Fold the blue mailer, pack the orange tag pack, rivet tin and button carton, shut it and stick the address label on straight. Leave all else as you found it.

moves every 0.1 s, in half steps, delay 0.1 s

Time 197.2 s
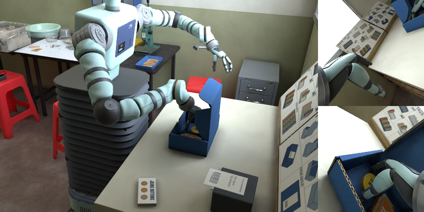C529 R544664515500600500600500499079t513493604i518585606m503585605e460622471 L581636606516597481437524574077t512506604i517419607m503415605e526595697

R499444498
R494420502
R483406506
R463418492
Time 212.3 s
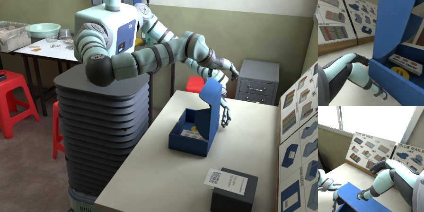C529 R560601505516582555597497477066t513499605i518579605m503578605e462580458 L561661524446567449432500573081t512510603i518411604m503410605e536625630

R507498533
hold
hold
hold
hold
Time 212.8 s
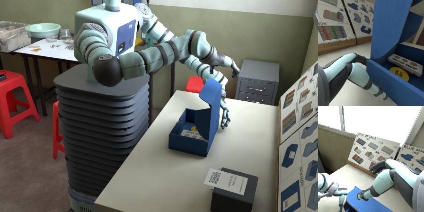C529 R561601509516582555597497477066t513499605i518579605m503578605e465581458 L560662523446567449432500573081t512510603i518411604m503410605e536625629

hold
R499496504 L499496504
hold
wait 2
R500502506t500505500i500494500m500494500 L497496503
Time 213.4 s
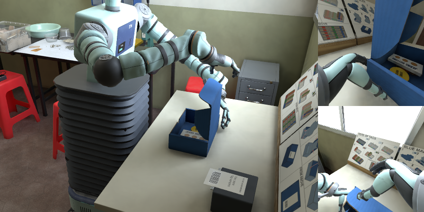C529 R561601509516582555597497477066t513499605i518579605m503578605e465581459 L561661524446567449432500573081t512510603i518411604m503410605e536625629

R501510510t500510500i500488500m500489500 L493494505
R501512510t500511500i500489500m500489500 L493494505
R501510510t500504500i500495500m500495500 L493496505
R501510510t500503500i500498500m500497500 L493496505
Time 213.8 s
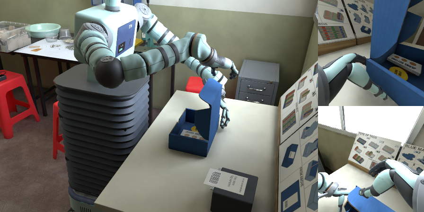C529 R562604510516582555597497477046t513509605i518567605m503567605e466582459 L560661524446567449432500573081t512510603i518411604m503410605e536625630

R501512510t500499500m500499500 L493494505
R501512510t500509499i500493499m500497499 L492494503
R501510510501500502500t500501500i500499500m501500500 L492496503
Rt500506500i500497500m500498500
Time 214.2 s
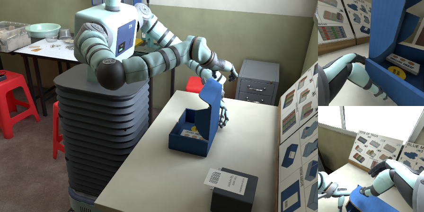C529 R563607512516582556597497477038t513513604i518563605m503565605e467584460 L558661524446567449432500573081t512510603i518411604m503410605e536625631

Rt500499500i500503500m500501500
R497496503i500502500m500501500
hold
R497500503
R491510505
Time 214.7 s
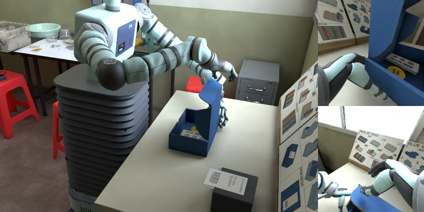C529 R562608512516582556597497477041t513513604i518566605m504566605e467584460 L558661524446567449432500573081t512510603i518411604m503410605e536625631

R484520508
R470520512499500498500
R461518516
R458520519
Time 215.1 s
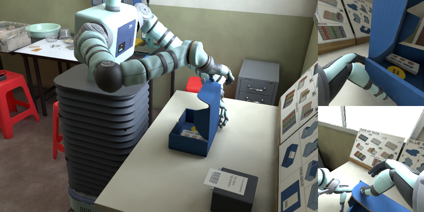C529 R557613514516582555597496476041t513513604i518566605m504566605e463586458 L558661524446567449432500573081t512510603i518411604m503410605e536625631

R458522519t499499500
R464526517
R470530512501500502500
R482532509503500508500
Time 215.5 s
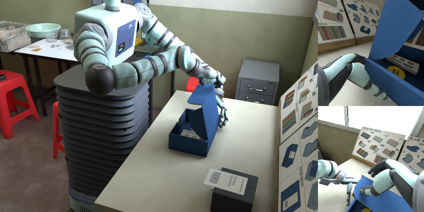C529 R549619517516582555597497476040t514513604i518566605m504566605e457588457 L558661525446567449432500573081t512510603i518411604m503410605e536625631

R491534505504500511500t498498500
R497536503505498513500
R497540503504498511500
R491542505501500504500
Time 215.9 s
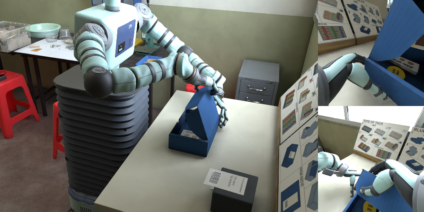C529 R548627518508581559597506477044t514510604i518566605m504567605e458591457 L558661525446567449432500573081t512510603i518411604m503410605e536625631

R484542508497500492500t497501500
R478544510491500482500t498503500i500499500
R474544511488502472500t499510500i500495500m500498500
R474540511489500468500t500518498i500491499m500495499
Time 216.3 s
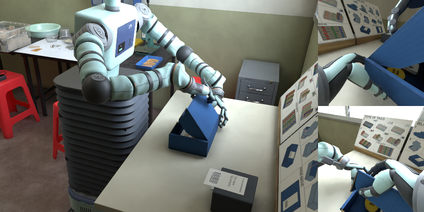C529 R544635519516582555597497477046t514508605i518565605m504568605e452600458 L558661525446567449432500573081t512510603i518411604m503410605e536625631

R477536512488500466500t500523496i500489498m499492499
R477534512488500470500t500514498i500495499m499494500
R473532514490500478500t500503499i499500500m499496500
R471528514497500491500t501499500i500501500
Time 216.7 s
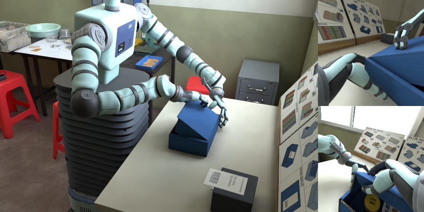C529 R540643521536580548593471478034t512519604i518561605m504570605e441614462 L558661525446567449432500573081t512510603i518411604m503410605e536625631

R475520513t501500500
R484510510501500504500i500499500
Rt501503500i499500500m499492500
R499502503
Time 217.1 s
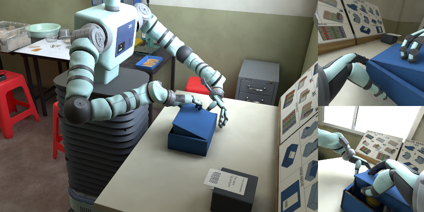C529 R536646522538580547592468478043t511512604i518563605m504574605e438617463 L558661524446567449432500573081t512510603i518411604m503410605e536625631

Rt502506500i500499500
hold
hold
R495502504502500506500
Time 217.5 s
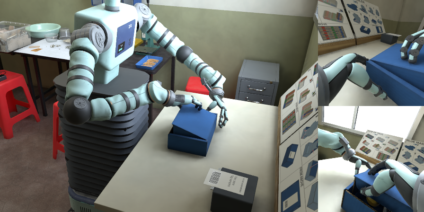C529 R535646522538580547592469478044t512512605i518563605m505574605e437617463 L558661524446567449432500573081t512510603i518411604m503410605e536625631

R491504505503500509500t501501500i500504501m499495500
R491504505503500509500t501492500i500513501m499502500
R491504505503500508500t501486500i500518500m499506500
R489504506503500508500t501487499i500514499m499505499
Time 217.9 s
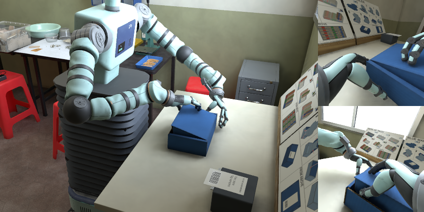C529 R533647523534580549594474477066t512501605i518578606m504581605e437616463 L558661524446567449432500573081t512510603i518411604m503410605e536625631

R491502505503500508500t501491499m499504500
R491504505502500506500t500497500
R491506505501500504500i500501500
R491508505m498498500
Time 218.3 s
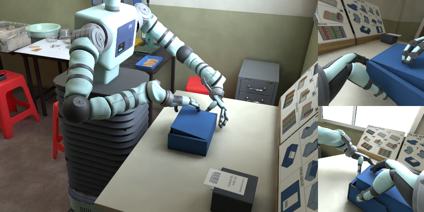C529 R532649524532581550595477477077t513495605i518582605m504587605e437615462 L558661524446567449432500573081t512510603i518411604m503410605e536625631

R491508505501502502500t500501500m498496500
R491508505m498494501
R491508505501502502500m499493501
R491508503m499493501e498500501
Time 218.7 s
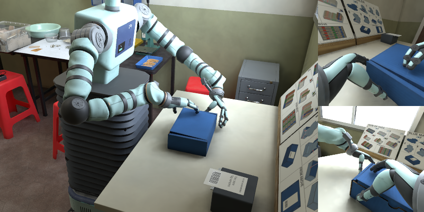C529 R530651524532581550594478475075t513496605i518582605m503585605e435617463 L558661525446567449432500573081t512510603i518411604m503410605e536625631

R492508503m499493501
R495504504501500502500
R497502503m499494500
hold
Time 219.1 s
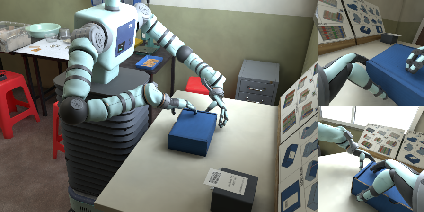C529 R529652525532581550594478475075t513496605i518582605m504585605e434617463 L558661525446567449432500573081t512510603i518411604m503410605e536625631

Rm499492500
R496496501t500497500i500503500m499495501 L499494504t500498501i500504501m500503500
R492476496 L508476510t500496501i499505501m500502500
R486452484 L515454518t501483504i499513503m500506501
R478446455m500502500 L510432528t500498500i500501500m500501500
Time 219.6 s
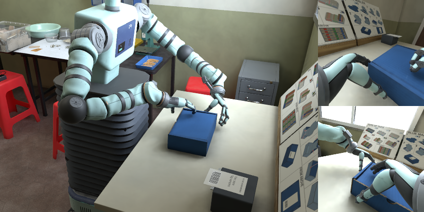C529 R527645521532581550594478475077t513493604i518585605m503580606e433612461 L561655527446567449432500573072t513501606i517420607m503414606e538623633

R472454427m501504500 L501418540502500499500t500488502i500507501m500505500
R471462411499502498500m501504500 L500426559504500492500t500505499i500495499m500500499
R476468409497504497500 L505442575505500485500t500505499i500495499
R495472425488510491500 L515464584510500480500m500499500
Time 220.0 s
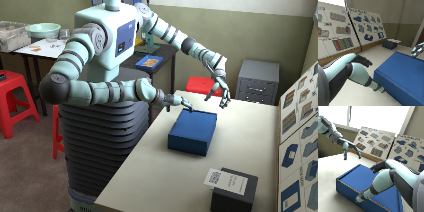C529 R522638502534581547593476473079t513493604i518585605m504584606e422590456 L562641541453573451431504572076t512504605i518416606m503415605e543616647

R513472447480516484500 L522482592515500476500
R524474466476520481500 L522488594516498473500
R528478482476520479500e501562510 L522490594515498471500
R531478491476522479500e514576514 L522490594513500472500
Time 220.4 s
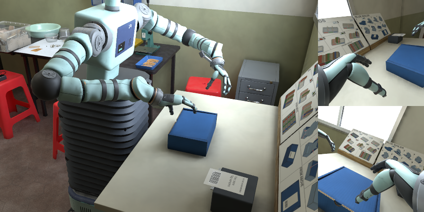C529 R527633494549582530586461468079t513493604i518585605m504584606e419595457 L568639559468585458431509571078t512506605i518415605m503415605e543609664

R534478494476522479500 L522490594513500472500
R535480496474522480500 L522490594515498471500
R535482496474522480500 L524492593515498471500
R535480496476520479500 L522492594516500473500
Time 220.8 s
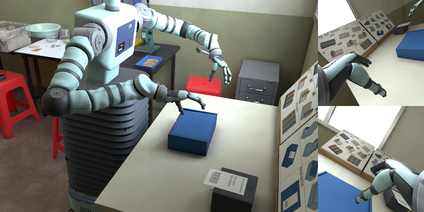C529 R537629491566575503571440464079t513493604i518585605m504584606e425613462 L574637582491595469433518572078t512506605i518415605m503415605e538602680

R533480497476520479500 L522490594516498473500
R533480497476520479500 L523492589513498472500
R534482494476522479500 L521492584514498474500
R534484494474522480500e544548535 L515492567512498481500
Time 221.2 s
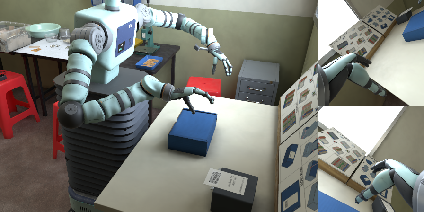C529 R544625490574565482557425466079t513493604i518585605m504584606e433627470 L580636600509597478436523573078t512506605i518415605m503415605e530594693

R534482494474520480500 L510494545508500487500
R535482492476520479500 L506496523504500492500
R533484493478520478500 L500498506
R530486496479518482500
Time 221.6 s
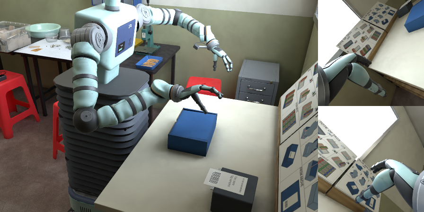C529 R553621487578545457537411475079t513493604i518585605m504584606e443635478 L581636606516597481437524574078t512506605i518415605m503415605e527591697

R524488496482514485500
R512490498490508491500
R502494499497502497500
hold
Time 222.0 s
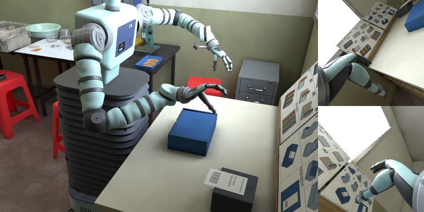C529 R556620487578537450531407480079t513493604i518585605m504584606e447637481 L581636606516597481437524574078t512506605i518415605m503415605e527591697

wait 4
R497498499 L497496499
hold
L497498499
R497496499
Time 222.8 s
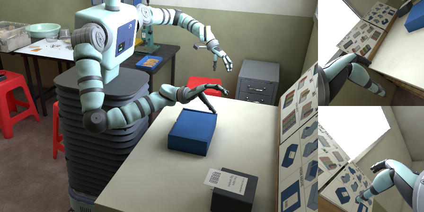C529 R556620486578538450532407480079t513493604i518585605m504584606e447637481 L581636606516597481437524574078t512506605i518415605m503415605e527592697

hold
B499498501
L497496499 B497491503
B494481505
B490471508
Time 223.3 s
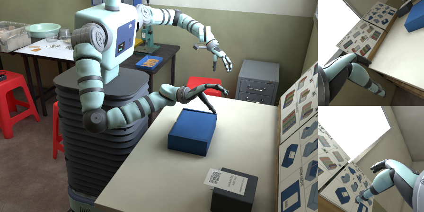C529 R555619486578538450532407480079t513493604i518585605m504584606e445637477 L580636605515597481436524573078t512506605i518415605m503415605e523592694

B487462511
B485454514
B483448516
B482443517
